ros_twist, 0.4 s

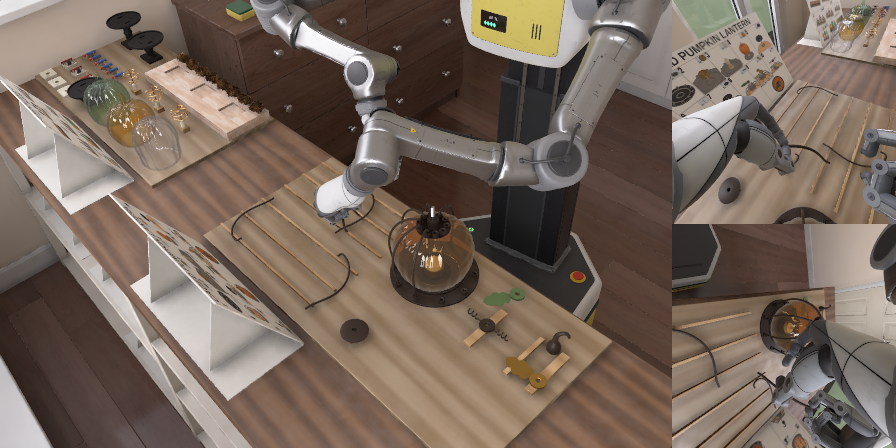R 542 -109 967, 58 -20 -79, -17 92 -36, 8, tips 17 34 122, 18 68 124, 7 47 79, -11 44 71. L 653 -84 974, -41 -13 -90, -66 73 20, 0, tips 18 -42 122, 19 -58 123, 7 -47 71, -11 -41 65. Base. Camera 1386 620 1903, -51 -51 -69, -63 77 -10

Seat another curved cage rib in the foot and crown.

right_twist: {linear: {x: -0.077, y: -0.042, z: -0.044}, angular: {x: -0.12, y: 0.37, z: 1.14}}
right_gripper: {position: 0.008}
right_thumb: {thumb_x: 0.000, thumb_y: 0.000, thumb_z: 0.000}
right_index: {index_x: 0.000, index_y: 0.000, index_z: 0.000}
right_middle: {middle_x: 0.000, middle_y: 0.000, middle_z: 0.000}
right_ring: {ring_x: 0.000, ring_y: 0.000, ring_z: 0.000}
left_twist: {linear: {x: -0.130, y: 0.110, z: 0.031}, angular: {x: -0.09, y: -0.39, z: -0.32}}
left_gripper: {position: 0.000}
left_thumb: {thumb_x: 0.000, thumb_y: 0.000, thumb_z: 0.000}
left_index: {index_x: 0.000, index_y: 0.000, index_z: 0.000}
left_middle: {middle_x: 0.000, middle_y: 0.000, middle_z: 0.000}
left_ring: {ring_x: 0.000, ring_y: 0.000, ring_z: 0.000}
cmd_vel: {linear: {x: 0.000, y: 0.000}, angular: {z: 0.000}}
